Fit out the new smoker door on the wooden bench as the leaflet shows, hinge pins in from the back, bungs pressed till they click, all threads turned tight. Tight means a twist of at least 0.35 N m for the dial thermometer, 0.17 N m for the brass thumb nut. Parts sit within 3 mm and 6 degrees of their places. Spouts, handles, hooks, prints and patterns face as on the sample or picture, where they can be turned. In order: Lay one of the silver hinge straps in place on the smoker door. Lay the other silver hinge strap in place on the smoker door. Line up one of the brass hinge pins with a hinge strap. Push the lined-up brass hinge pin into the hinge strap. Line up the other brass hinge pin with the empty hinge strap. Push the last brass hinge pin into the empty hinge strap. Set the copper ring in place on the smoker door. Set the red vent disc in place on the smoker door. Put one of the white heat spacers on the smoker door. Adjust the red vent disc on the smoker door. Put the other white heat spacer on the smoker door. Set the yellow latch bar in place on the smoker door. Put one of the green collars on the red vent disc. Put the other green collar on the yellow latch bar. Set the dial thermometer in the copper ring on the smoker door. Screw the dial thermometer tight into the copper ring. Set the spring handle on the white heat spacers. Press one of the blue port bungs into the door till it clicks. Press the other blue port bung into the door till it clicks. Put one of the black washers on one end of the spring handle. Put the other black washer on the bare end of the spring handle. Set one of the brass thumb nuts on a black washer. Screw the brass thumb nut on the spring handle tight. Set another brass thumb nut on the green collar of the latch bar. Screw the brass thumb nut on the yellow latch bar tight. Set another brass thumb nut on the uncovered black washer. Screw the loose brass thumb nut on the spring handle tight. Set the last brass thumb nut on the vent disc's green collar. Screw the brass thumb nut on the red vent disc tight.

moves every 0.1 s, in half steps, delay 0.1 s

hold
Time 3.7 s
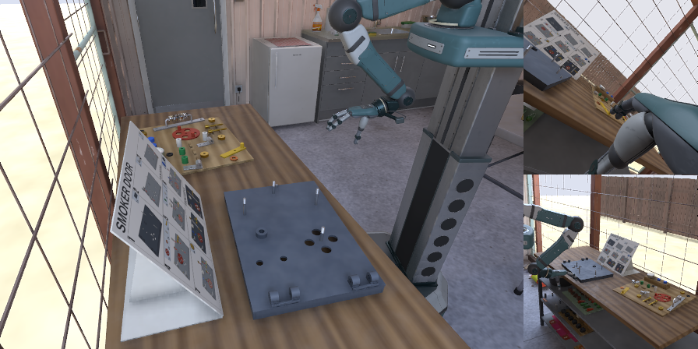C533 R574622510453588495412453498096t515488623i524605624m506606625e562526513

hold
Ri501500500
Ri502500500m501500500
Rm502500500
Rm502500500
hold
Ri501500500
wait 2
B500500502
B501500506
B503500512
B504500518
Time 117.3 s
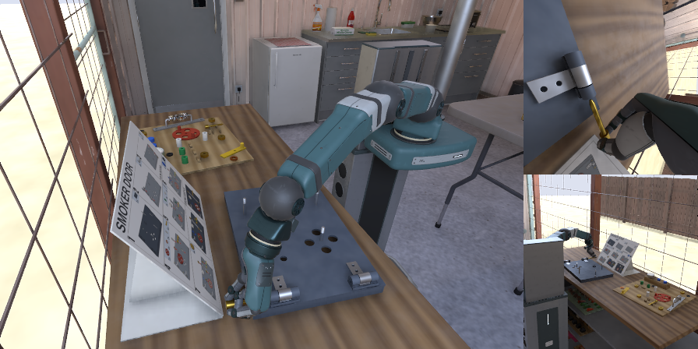C533 R484635345439577519522540411003t516534624i516559625m507545562e566562422

hold
R504500500
R506500502
R508500502
R508498502
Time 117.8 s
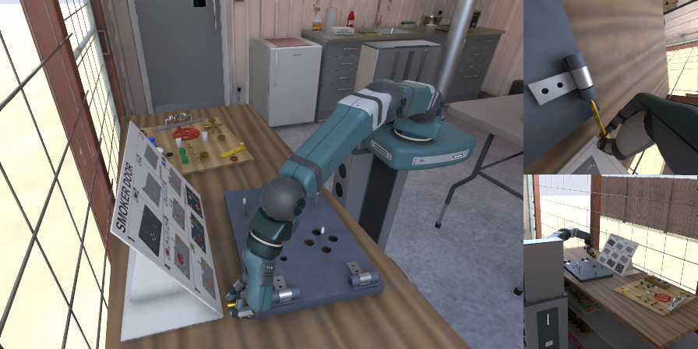C533 R485636345439577519522540411003t516534624i516559625m507545562e566561422

R506498500500500500500
R506500500
hold
hold
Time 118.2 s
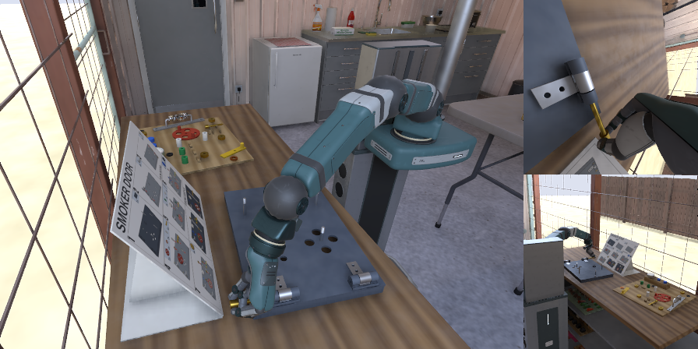C533 R486636346439577519522540411003t516534624i516559625m507545562e567559422

hold
R506498502
R510498504
R512500504500502498500
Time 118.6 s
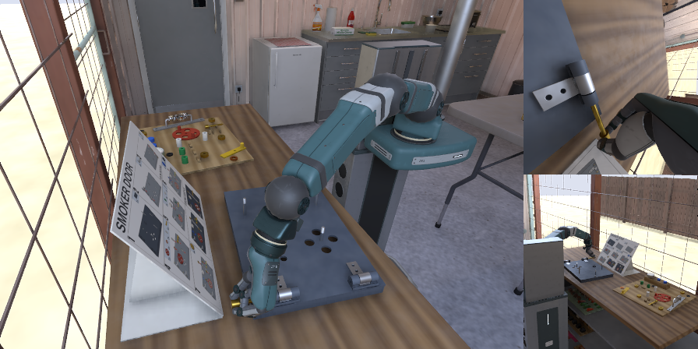C533 R487635346439577519522540411003t516534624i516559625m507545562e567558423

R514502502
R514500502
R516498504
R518500504500500500500
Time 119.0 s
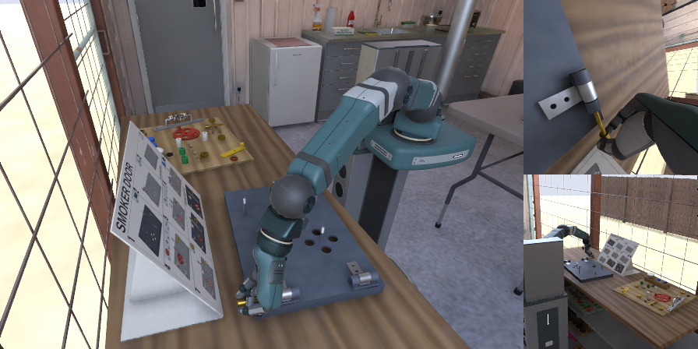C533 R490636347440578519522540411003t516534624i516559625m507545562e568555423

R518500504
R518500504500500500500
R516500504t500511497i502489497
R510500502t500504499i501496499
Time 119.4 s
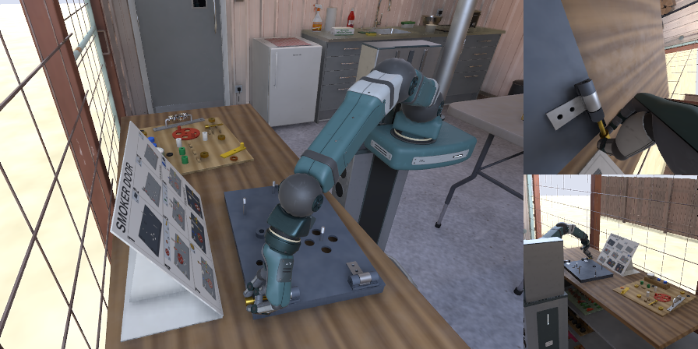C533 R494636348440578519523539411004t516534624i516559625m507545562e570550424

R504500500t500499500i500501500
Rt500497500i499503500
R502500500500500500500t500496500i499504500
hold
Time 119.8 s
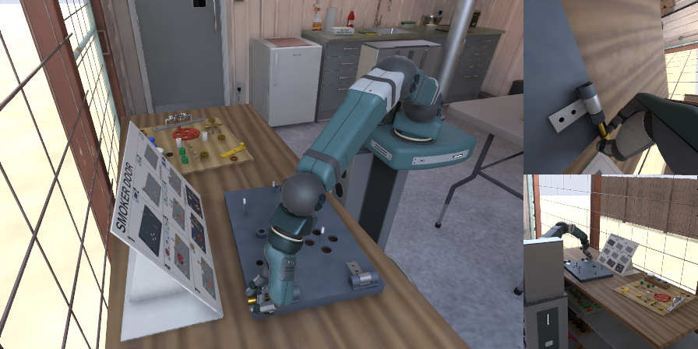C533 R495636348440578519523539411007t516531625i515561626m507545562e571549424

Rt500499500
Ri500502500
Ri500503500
hold
hold
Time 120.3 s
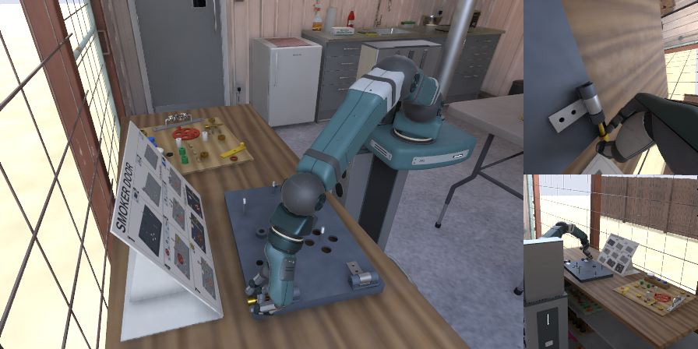C533 R495636348440578519523539411010t515529625i515562625m507545562e571549424

hold
R488500496500502500500
R478498494i499503501
R474496494500502500500i500501500m500499503
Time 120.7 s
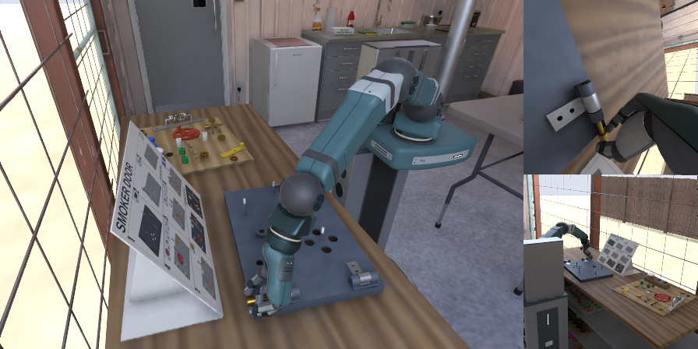C533 R493636347440578519522539410011t515529625i515564625m507545562e570550424

R478492498500502500500m500499504
R484494506500502500500i500499500m500499508
R488494514500502500500m499500505
R490494516500504500500
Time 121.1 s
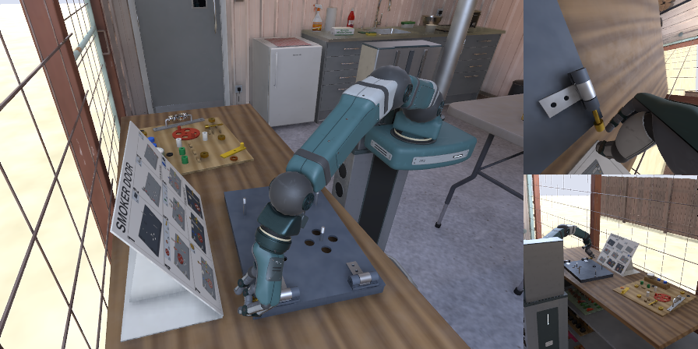C533 R489634348441578520521539410010t516529625i515565626m507544568e568554423

R494494514m500500502
R502498510m500500502
R510498506m500500502
R518500506500498500500m500500502
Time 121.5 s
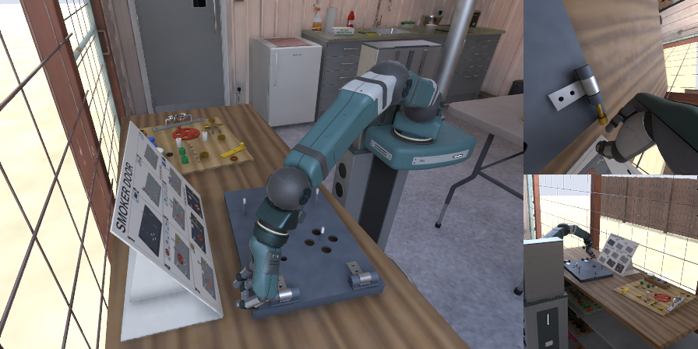C533 R488634350441578521519539410010t515529625i515565626m506544571e568552425

R522500506m500500502
R522500504500498500500m500500502
R522500504m500500502
R520500504500498500500
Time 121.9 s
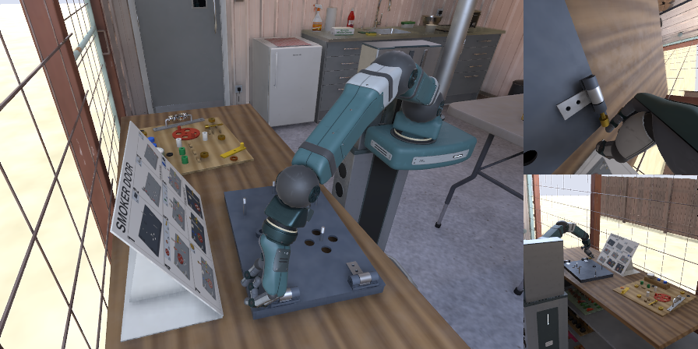C533 R493634352441578520521539410010t515529625i515565626m506544574e571546426

R518498504
R516500502500498500500
R512500502
hold
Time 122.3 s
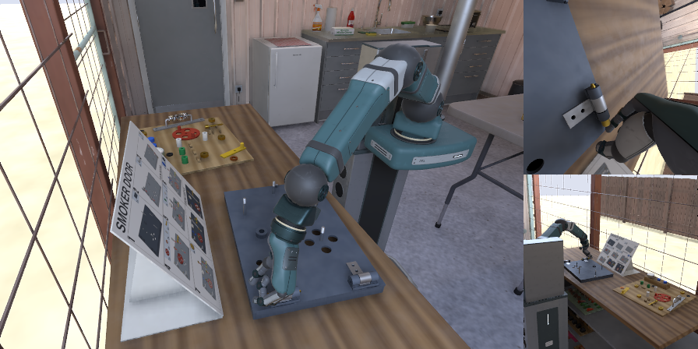C533 R497634352440578519522539410010t515529625i515565626m506544574e572543426

hold
R494498498
R486494498500502500500
R484484498
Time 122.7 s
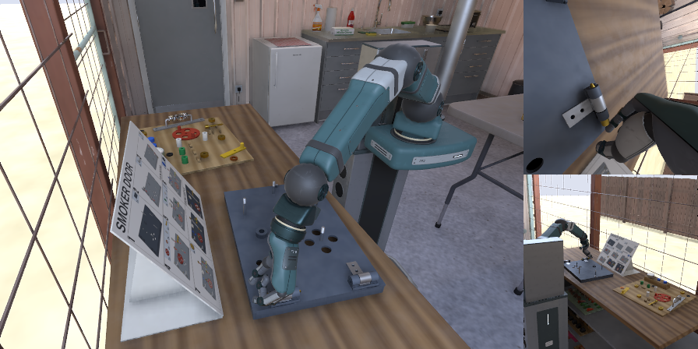C533 R495633352441578520521539410010t516529625i515565626m506544574e572544426

R486476496
R492476498
R496482500
R498490500
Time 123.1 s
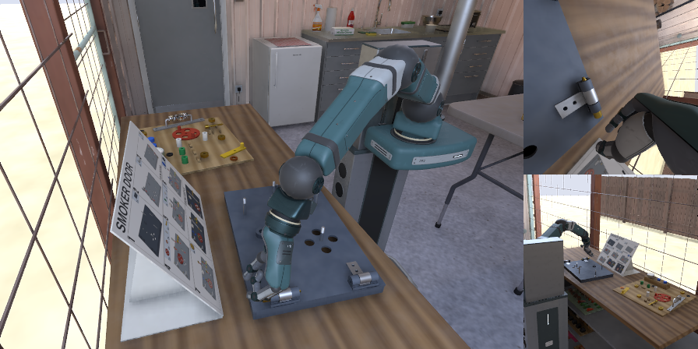C533 R493629352440578520521539410010t515529625i515565626m506544574e571544427

R500496500
hold
hold
R504486494t499499500i500501500
R510472486500498500500
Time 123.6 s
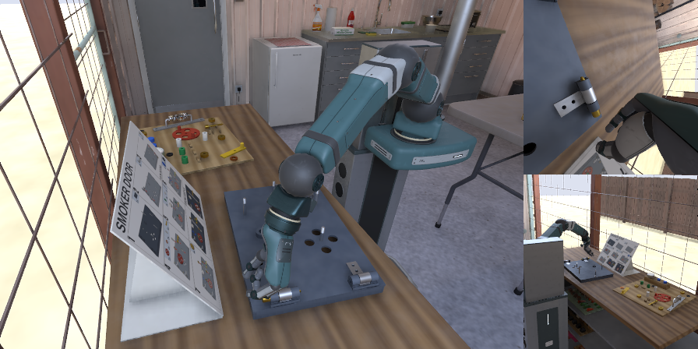C533 R493628352440578520521539410010t515529625i515565626m506544574e572544427

R523464462500494500500t500499500
R537466441498490502500t500499500
R547478427494488506500
R551490423490488508500
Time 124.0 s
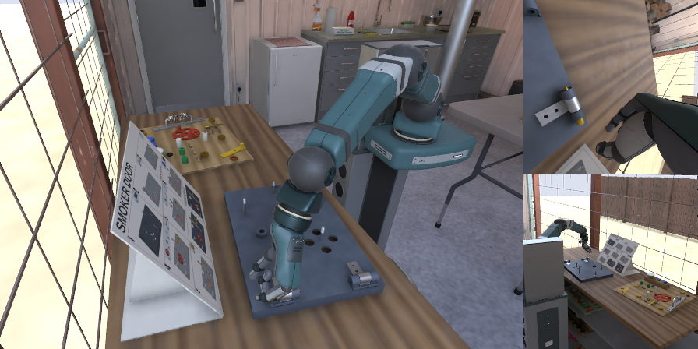C533 R498621344439578517525538411011t515528625i515565626m506544574e574544424

R547498429488488508500
R541500439488490508500
R529500456492492506500
R518500472494496504500
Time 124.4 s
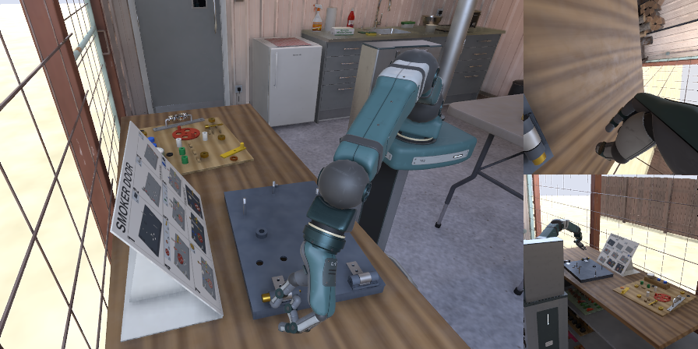C533 R508620328434575505530533410012t515528625i515565626m506544574e579545420

R510500486
hold
hold
hold
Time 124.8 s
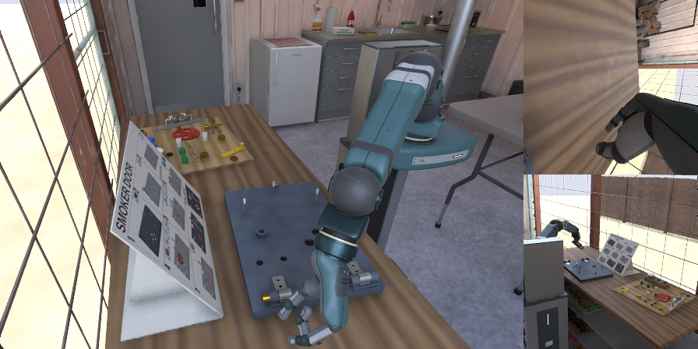C533 R510620324433574502531531410012t515528625i515565626m506544574e580546419

hold
B496500500
B488500501
B479500501
B471500502
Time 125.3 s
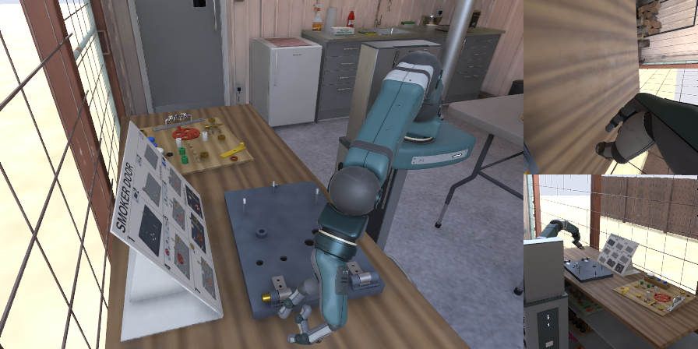C533 R509620327433574502532531410012t515528625i515565626m506544574e579546423

B464500503
B458500504
B451500504
B445500505
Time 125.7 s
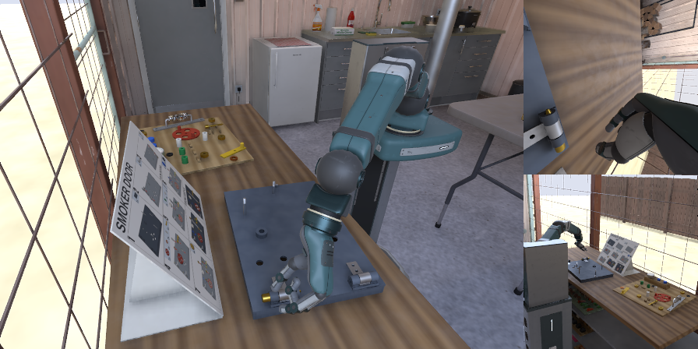C533 R507620340433574501532531410012t515528625i515565626m506544574e576546435

B440500505
B436500505
B433500505
B432499506
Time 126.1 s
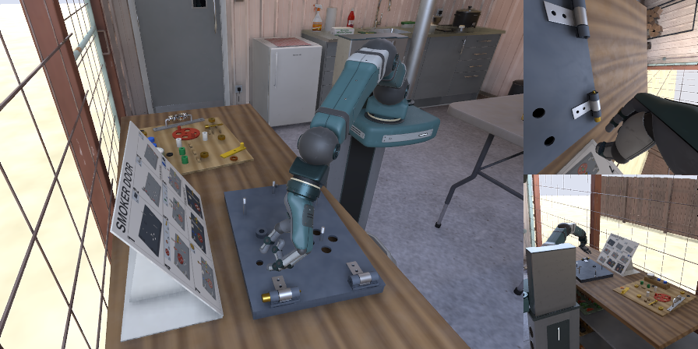C533 R501620367433574500533531411012t515528625i515565626m506544574e568546467

B431499506
B431500504
B432500503
B434500505
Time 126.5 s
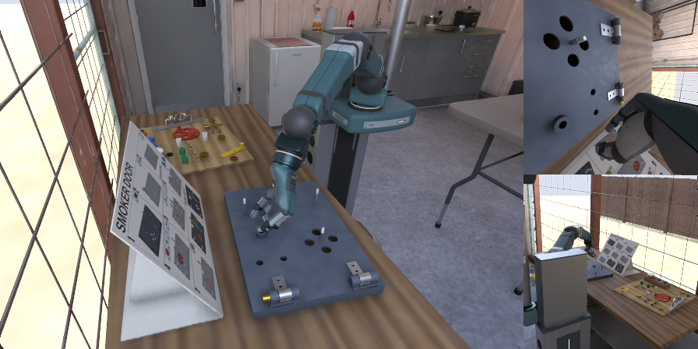C533 R496620391433574499535531411012t515528625i515565626m506544574e563546488

B437499506
B442499505
B447500503
B452500502
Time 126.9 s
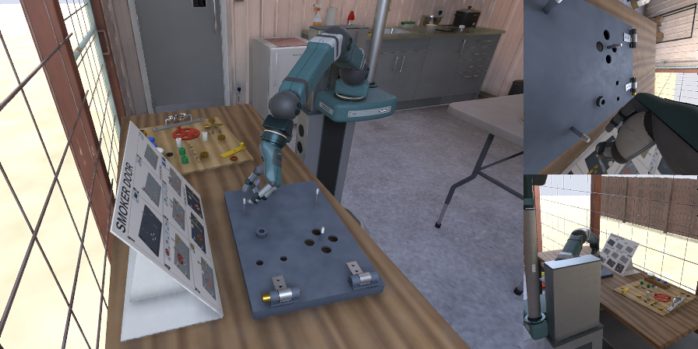C533 R491619416433574498537531412012t515528625i515565626m506544574e556546514

B459500503
B466500503
B474500502
B482500502
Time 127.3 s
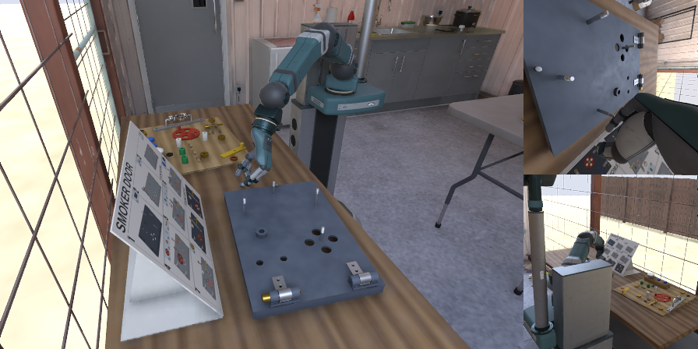C533 R486619433433574497537531412012t515528625i515565626m506544574e550546532

B490500501
B495500500
B493500500
B486500500
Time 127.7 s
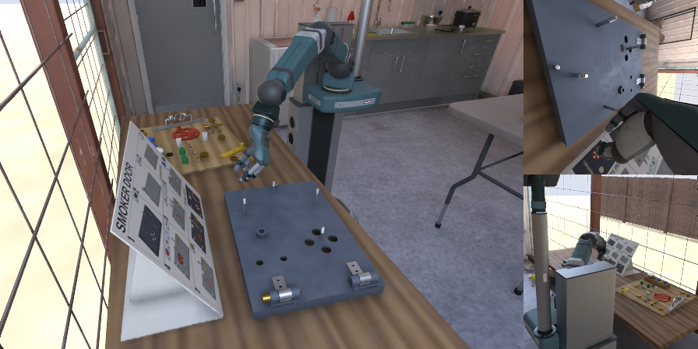C533 R485620438433574497537531412012t515528625i515565626m506544574e548546538

B477500500
B469500499
B462500499
B456500499
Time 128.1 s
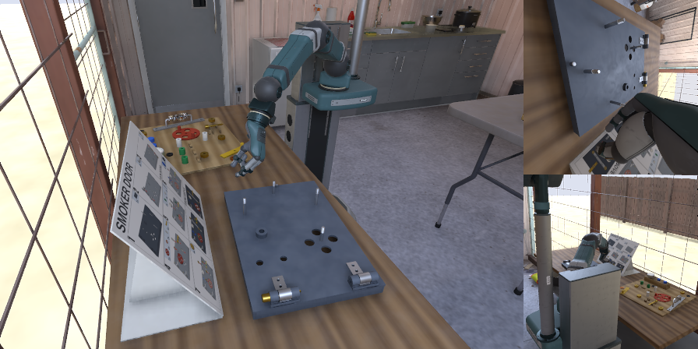C533 R481620447433574497537531412012t515528625i515565626m506544574e545546546

B450500500
B444500500
B439500499
B436500499
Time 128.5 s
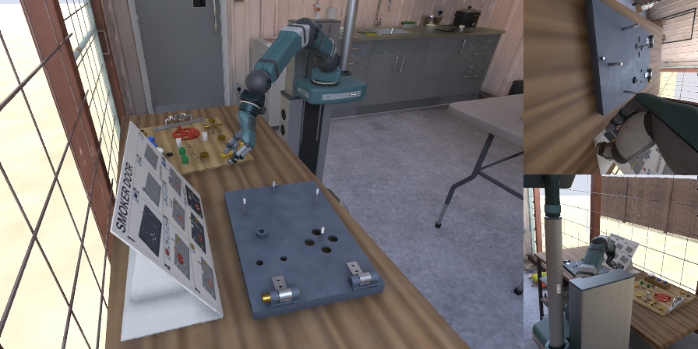C533 R474620468433574498537531412012t515528625i515565626m506544574e538546567

B433500499
B431500500
B431500499
B431500499
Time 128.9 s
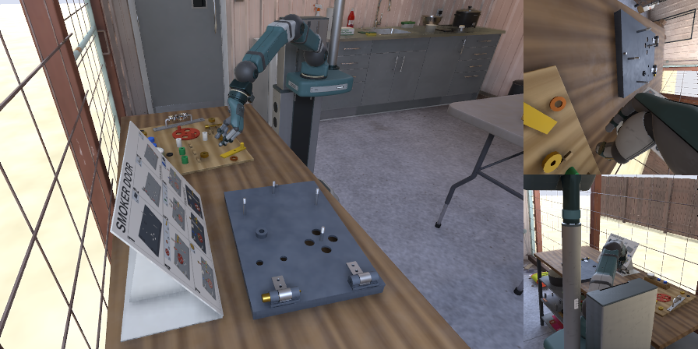C533 R463620500433574498537531412012t515528625i515565626m506544574e526546602

B431500499
B433500500
B437500500
B441500499
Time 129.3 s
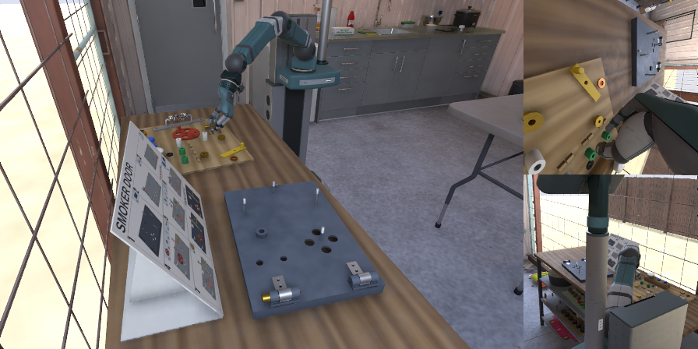C533 R454620525433574498537531412012t515528625i515565626m506544574e519546623

B445500499
B451500500
B457500500
B464500500
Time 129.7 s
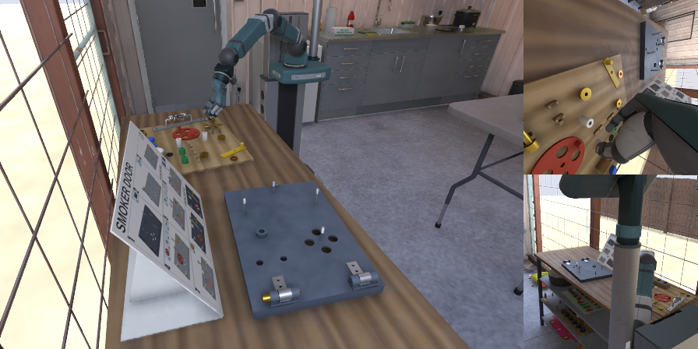C533 R445619551433574498537530412012t515528625i515565626m506544574e509546651

B472500500
B479500500
B487500500
hold
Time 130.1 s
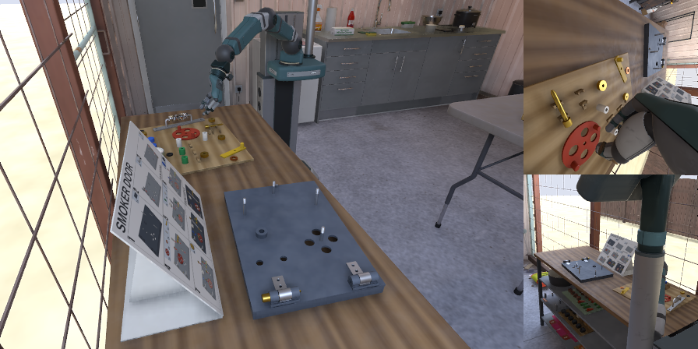C533 R442620562433574498537531412012t515528625i515565626m506544574e506546660

hold
hold
hold
hold
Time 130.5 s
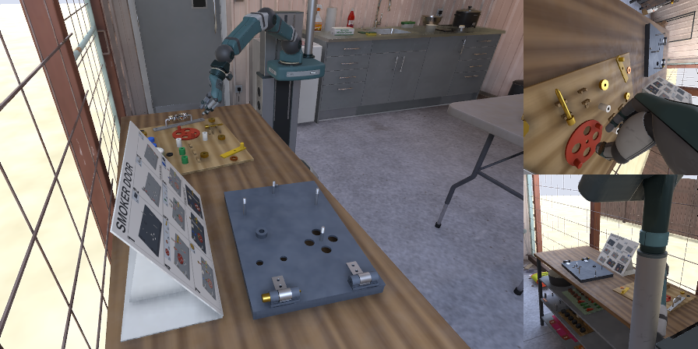C533 R441620562433574498537531412012t515528625i515565626m506544574e506546660

R504514504
R506532510
R508554518502498500500
R510570522
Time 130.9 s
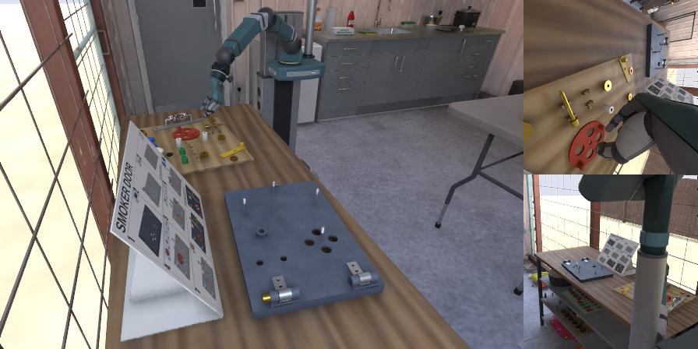C533 R442623563433574498537531412012t515528625i515565626m506544574e506546660

R508568518
R506556510
R502540504
R502524502
